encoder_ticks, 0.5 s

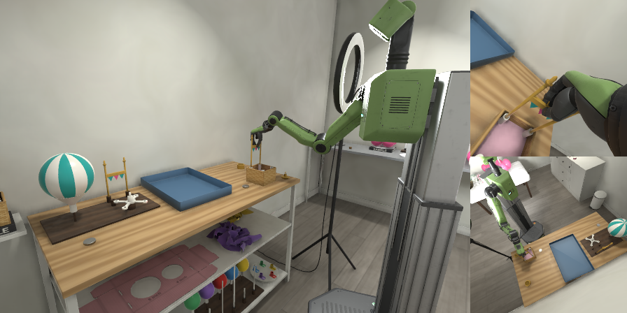R joints 30 25 91 -79 18, 625 -396 222, 10 -22 -97, 90 -40 18, 3, tips 15 36 124, 24 54 126, 6 55 126, -10 43 56. Torso joints 762. Base. Camera 308 1025 521, 29 -92 -25, -95 -30 1
2387,2334,3084,1147,2250,3,15,36,124,24,54,126,6,55,126,-10,43,56,762,0,0,2048

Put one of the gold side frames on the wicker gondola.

2359,2330,3052,1209,2261,0,18,53,118,22,47,123,6,47,122,-10,42,56,762,0,0,2048
